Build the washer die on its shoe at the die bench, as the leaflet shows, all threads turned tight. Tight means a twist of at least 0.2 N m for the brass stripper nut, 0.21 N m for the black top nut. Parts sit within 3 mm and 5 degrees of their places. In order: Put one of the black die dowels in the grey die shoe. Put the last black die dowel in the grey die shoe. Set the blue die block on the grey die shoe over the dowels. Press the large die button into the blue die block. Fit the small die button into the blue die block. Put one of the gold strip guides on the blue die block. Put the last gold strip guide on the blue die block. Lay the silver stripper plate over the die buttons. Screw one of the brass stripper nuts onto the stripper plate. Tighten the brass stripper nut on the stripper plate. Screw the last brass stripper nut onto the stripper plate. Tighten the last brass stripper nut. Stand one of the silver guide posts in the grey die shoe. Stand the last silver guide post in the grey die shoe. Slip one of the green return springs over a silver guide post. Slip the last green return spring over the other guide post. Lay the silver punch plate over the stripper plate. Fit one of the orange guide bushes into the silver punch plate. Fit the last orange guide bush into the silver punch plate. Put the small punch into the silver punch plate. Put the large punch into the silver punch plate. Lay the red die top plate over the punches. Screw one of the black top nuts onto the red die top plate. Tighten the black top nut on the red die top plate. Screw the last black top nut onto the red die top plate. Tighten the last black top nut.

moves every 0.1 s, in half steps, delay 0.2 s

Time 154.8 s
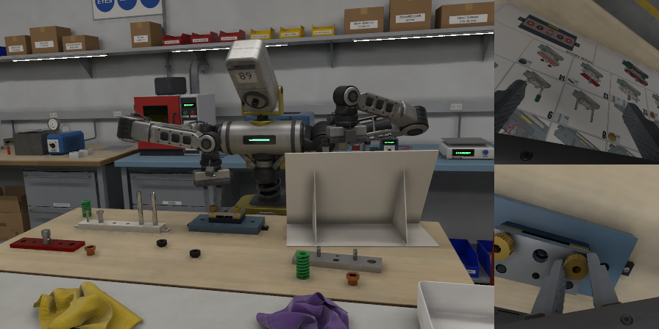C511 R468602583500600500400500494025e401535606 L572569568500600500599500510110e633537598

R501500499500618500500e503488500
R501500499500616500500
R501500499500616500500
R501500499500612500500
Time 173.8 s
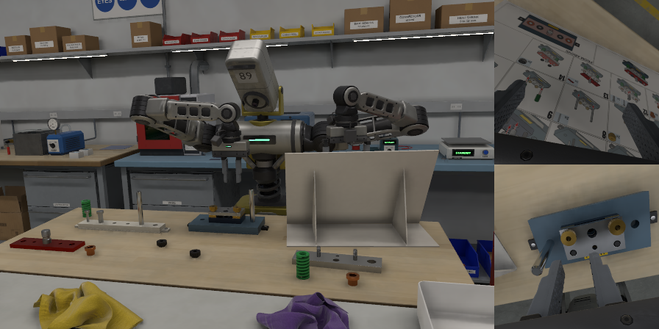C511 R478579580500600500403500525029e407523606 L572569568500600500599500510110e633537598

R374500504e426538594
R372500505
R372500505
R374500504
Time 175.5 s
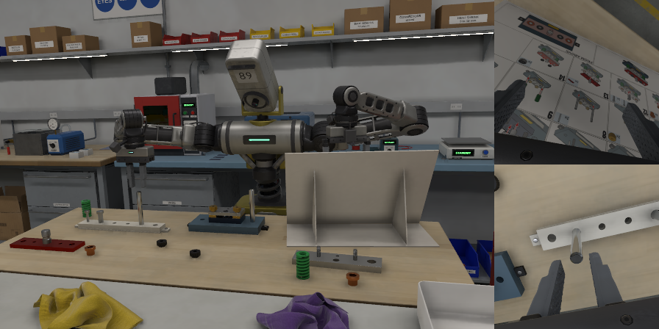C511 R408582585500600500403500524029e383544651 L572569568500600500599500510110e633537598

R500546500
R500540500
R500530500
R500518500
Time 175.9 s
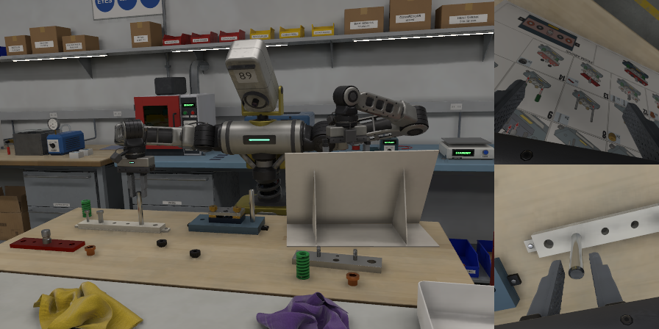C511 R408591585500600500403500524029e383546652 L572569568500600500599500510110e633537598

R500510500500500500471
hold
hold
hold
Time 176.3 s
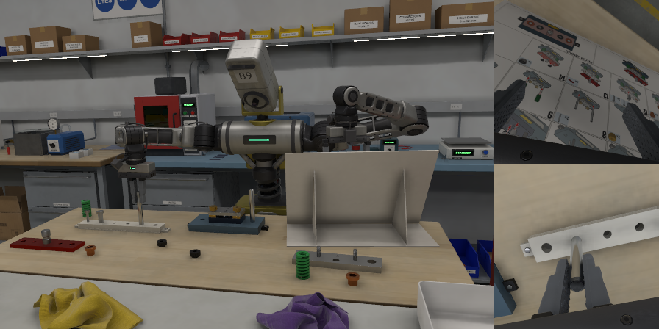C511 R408594585500600500403500524015e383547652 L572569568500600500599500510110e633537598

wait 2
R500500500
R500492500
R500478500
R500460500
R503450500e502482496
R508458500
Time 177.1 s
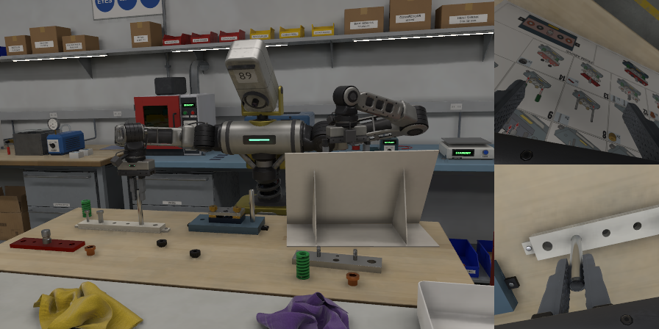C511 R408590585500600500403500524015e383546652 L572569568500600500599500510110e633537598

R518474502
R545490505
R575496508
R599498510
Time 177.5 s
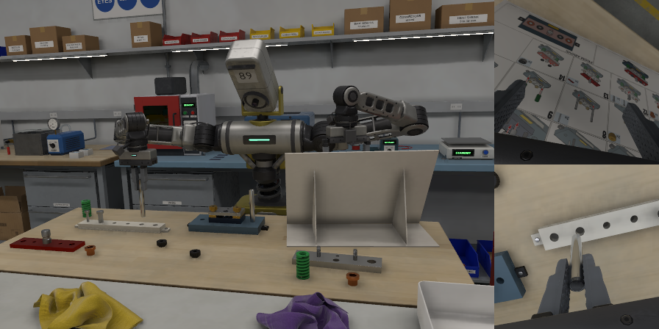C511 R413584586500600500403500524015e384543650 L572569568500600500599500510110e633537598

R611498512
R614500512e517464436
R614500512
R606498512
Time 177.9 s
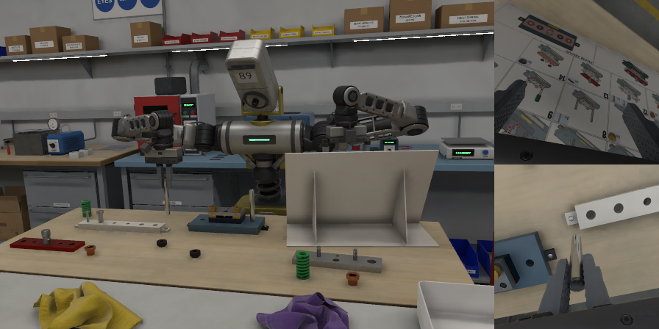C511 R436583588499600500403499524015e386537638 L572569568500600500599500510110e633537598

R594500511
R565504509
R535510503
R514514501
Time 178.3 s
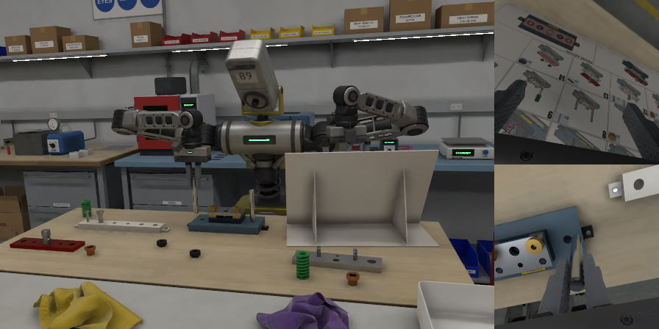C511 R456584590499600500403499524015e392531623 L572569568500600500599500510110e633537598

R503518500
R500512500
hold
hold
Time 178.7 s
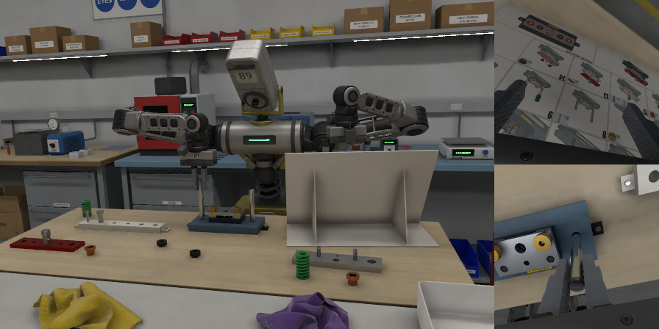C511 R458587590500600500403500524015e393532621 L572569568500600500599500510110e633537598

hold
R501502499
R500504497
R499508499
R500508500
R501508501
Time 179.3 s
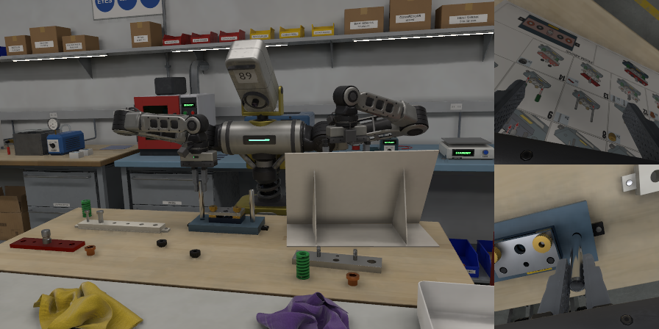C511 R458588589500600500403500524015e393532621 L572569568500600500599500510110e633537598

R501508501
R500510500
R500510500
R500508500e499498501
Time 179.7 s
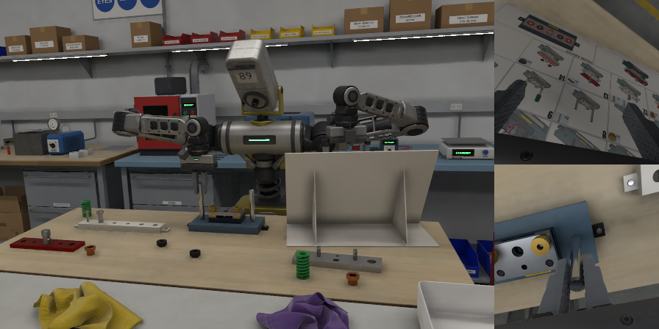C511 R458590590500600500403500524015e393533620 L572569568500600500599500510110e633537598

R500508500e500498500
R500508500
R500508500
R500508500
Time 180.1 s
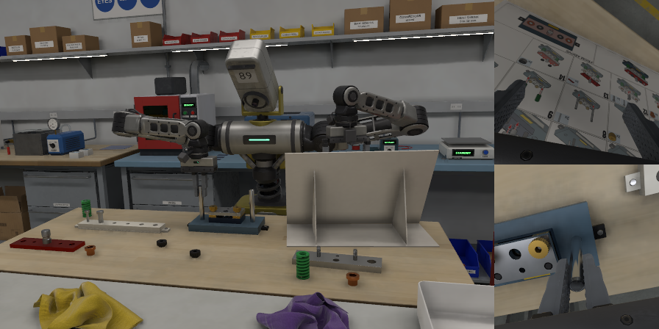C511 R458592590500600500403500524015e393533620 L572569568500600500599500510110e633537598

R500508500
R500508500
R500510500
hold
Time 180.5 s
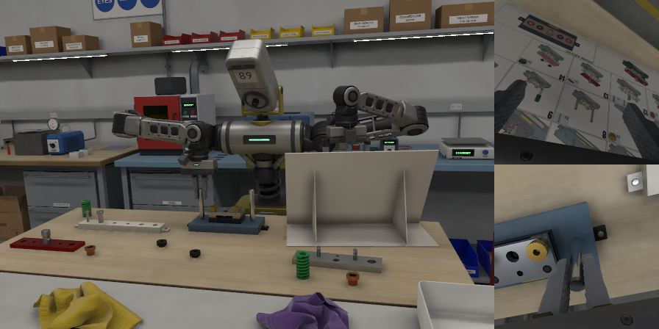C511 R458594590500600500403500524015e393534620 L572569568500600500599500510110e633537598

hold
R500506500
R500500500
hold
R500500500500500500510
R500500500500500500509
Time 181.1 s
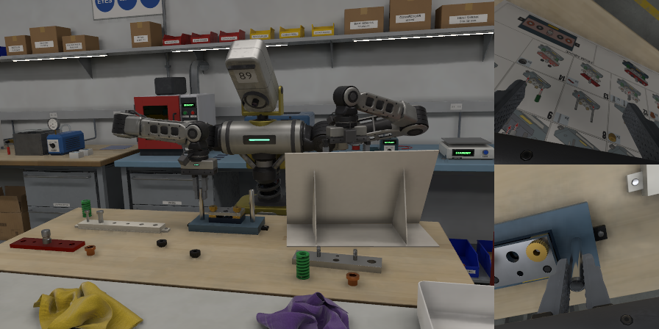C511 R458594590500600500403500524015e393534620 L572569568500600500599500510110e633537598

hold
hold
R500498500
R500488500
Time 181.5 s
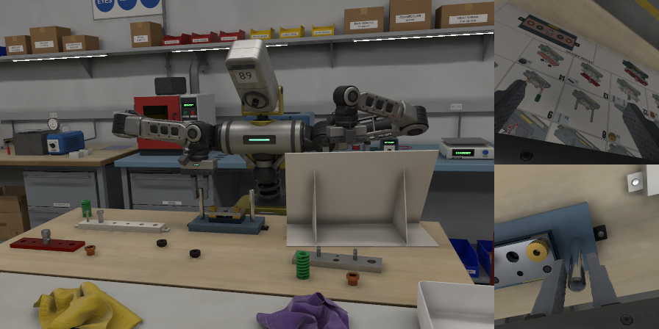C511 R458594590500600500403500524024e393534620 L572569568500600500599500510110e633537598

R500474500
R500452500
R496438501500498500500
R481444506500494500500
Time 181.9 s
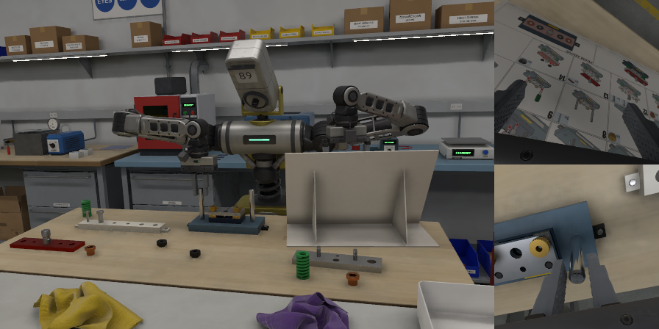C511 R458588589500600500403500524024e393532621 L572569568500600500599500510110e633537598

R460460512500490500521
R427480524500480500500e464522579
R401496534500472500500e457542610
R386500539500470500500
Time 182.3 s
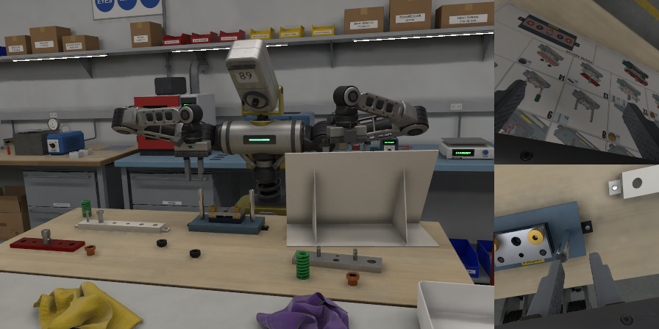C511 R449579593500600500401500516045e388532632 L572569568500600500599500510110e633537598

R381500541500468500500
R379502540501468501500
R378506541500468503500
R378512541500466503500
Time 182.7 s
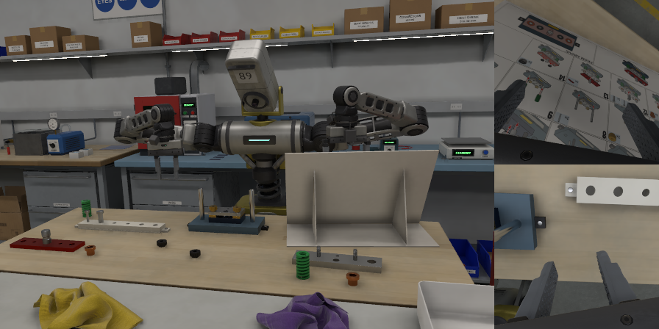C511 R423579602501600500400501492045e384546658 L572569568500600500599500510110e633537598

R378520541501466501500
R378530538501468501500
R378538538500468503500
R378544541500468503500e524502559
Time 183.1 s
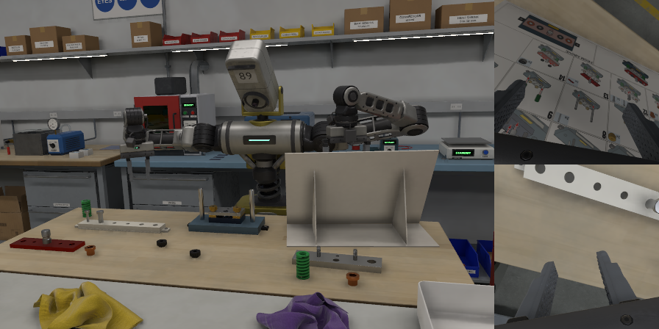C511 R397583611501600500405501467045e388556677 L572569568500600500599500510110e633537598

R378546541500468503500e520478549
R376544540500466503500
R375540538500466503500
R382534537500470503500
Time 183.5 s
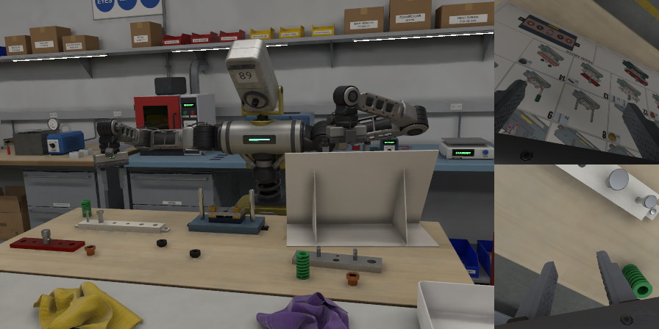C511 R371593621501600500416501445045e392555688 L572569568500600500599500510110e633537598

R395528533500472503500
R425520522501480501500
R456512511501488501500
R481504503
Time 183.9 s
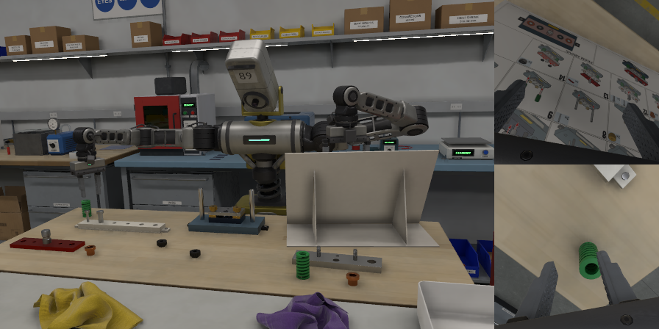C511 R350599629501600500429501430045e392553687 L572569568500600500599500510110e633537598

R494500500
hold
hold
hold
hold
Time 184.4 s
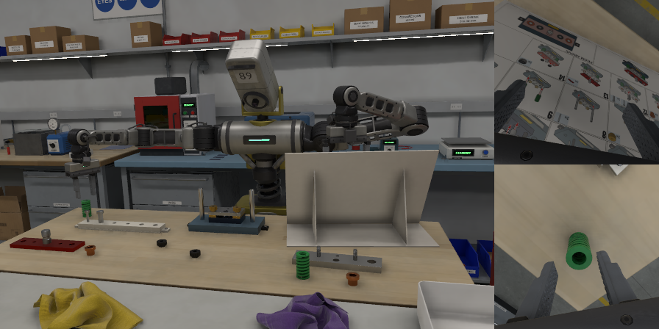C511 R347599630500600500431500428045e391553686 L572569568500600500599500510110e633537598

R499512499
R497522497e500506497
R496530498e501506501
R499534499e501504501
R500530500
